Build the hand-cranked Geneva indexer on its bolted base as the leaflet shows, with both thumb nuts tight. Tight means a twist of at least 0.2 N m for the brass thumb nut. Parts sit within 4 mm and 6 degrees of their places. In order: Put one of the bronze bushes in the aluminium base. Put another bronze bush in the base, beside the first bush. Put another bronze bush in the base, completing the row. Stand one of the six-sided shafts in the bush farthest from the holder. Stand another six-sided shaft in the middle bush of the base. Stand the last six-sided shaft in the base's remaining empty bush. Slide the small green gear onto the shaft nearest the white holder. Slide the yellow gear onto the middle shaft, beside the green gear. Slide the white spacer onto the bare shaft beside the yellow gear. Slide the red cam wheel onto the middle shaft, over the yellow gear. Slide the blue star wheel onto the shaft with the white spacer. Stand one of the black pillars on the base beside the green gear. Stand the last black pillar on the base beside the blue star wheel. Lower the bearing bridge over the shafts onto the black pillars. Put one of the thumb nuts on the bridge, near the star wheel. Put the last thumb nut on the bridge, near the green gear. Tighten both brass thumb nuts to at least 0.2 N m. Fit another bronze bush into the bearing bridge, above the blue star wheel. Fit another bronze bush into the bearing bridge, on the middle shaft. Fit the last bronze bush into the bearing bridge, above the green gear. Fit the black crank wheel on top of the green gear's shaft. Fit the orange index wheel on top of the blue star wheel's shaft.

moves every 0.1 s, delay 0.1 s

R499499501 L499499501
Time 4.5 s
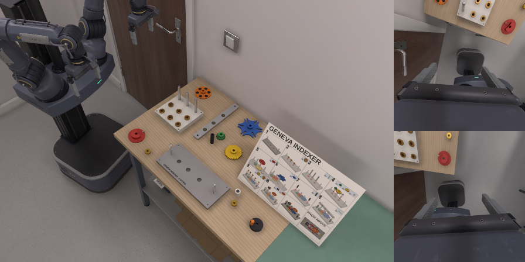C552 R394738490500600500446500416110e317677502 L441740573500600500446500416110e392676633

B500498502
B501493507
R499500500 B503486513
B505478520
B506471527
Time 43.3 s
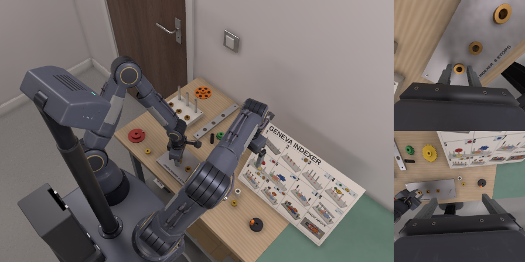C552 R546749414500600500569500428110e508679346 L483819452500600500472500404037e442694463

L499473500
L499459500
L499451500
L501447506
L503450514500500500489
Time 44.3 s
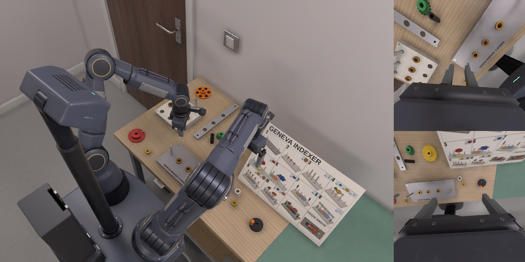C552 R546749414500600500569500428110e508679346 L488787471500600500472500404026e422686462

L512500554
L512499554
L512499552
L512499552
L512500552
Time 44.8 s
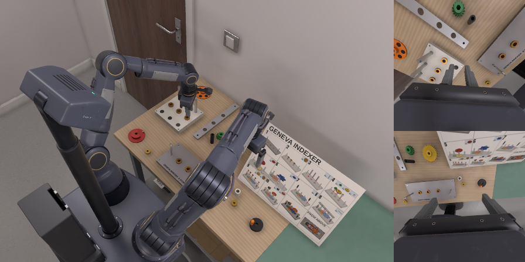C552 R546749414500600500569500428110e508679346 L495787500500600500472500404026e428695472

L512500551
L511500546
L509499537501499500500
L506499525
L503499512
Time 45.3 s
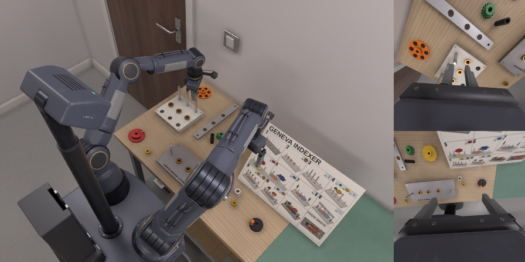C552 R546749414500600500569500428110e508679345 L502787523500600500472500404026e437708480

L500499503
L499499499500500500500
hold
hold
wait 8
L500510498
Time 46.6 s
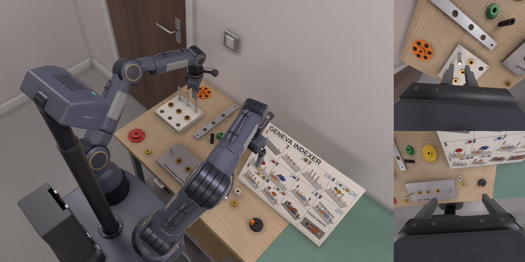C552 R546749414500600500569500428110e508679345 L502787525500600500472500404026e439711481

L500520498500501500500
L500526498
L500523500
L499520499
L499515499500500500474
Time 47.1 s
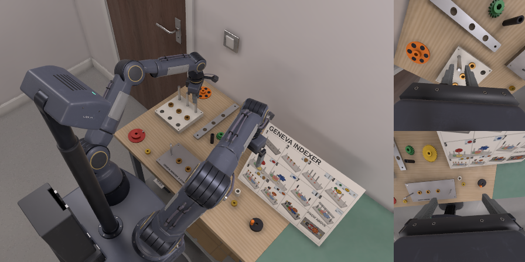C552 R546749414500600500569500428110e508679345 L502796524500600500472500404026e440714483

L499509499
hold
hold
L500499499
hold
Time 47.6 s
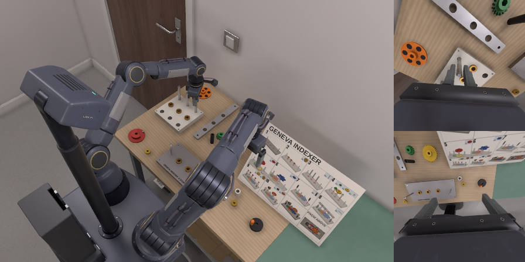C552 R546749414500600500569500428110e508679345 L502801524500600500472500404012e441716484

hold
hold
L499488499
L499475499
L500460497
L500454492
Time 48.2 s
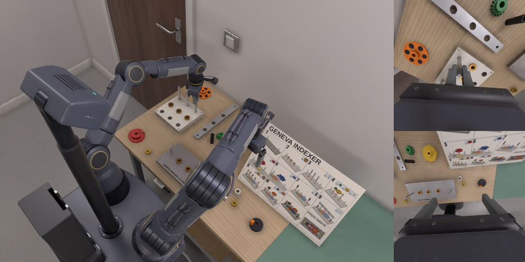C552 R546749414500600500569500428110e508679345 L502797524500600500472500404012e440714483

L500461476e490478489
L501474458
L501489448
L503496443500500500500
L502499443
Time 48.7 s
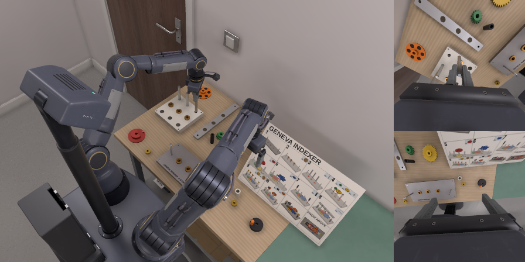C552 R546749414500600500569500428110e508679345 L503781510500600500471500404012e435701476

L502499443
L502499443
L502499443
L502499443
L502499443
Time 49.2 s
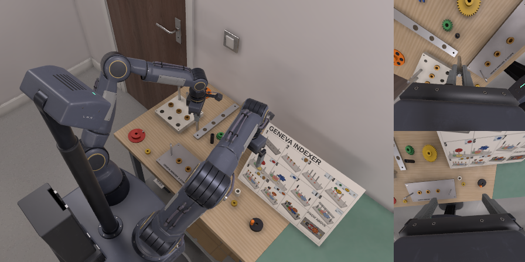C552 R546749414500600500569500428110e508679346 L504781481500600500472500404012e433692466

L502499444
L502499443
L501499444
L502499445
L502500443
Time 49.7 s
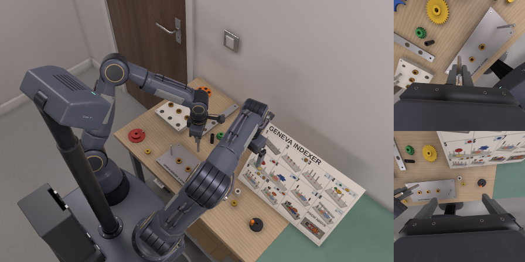C552 R546749414500600500569500428110e508679346 L505781452500600500472500404012e435687457

L501503447
L501516461
L500528479
L499528492
L499519498
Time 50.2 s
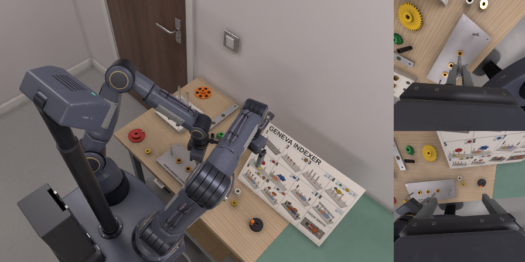C552 R546749413500600500569500428110e508679346 L506787429500600500472500404012e443687450

L499508500
hold
hold
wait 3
L499499501
hold
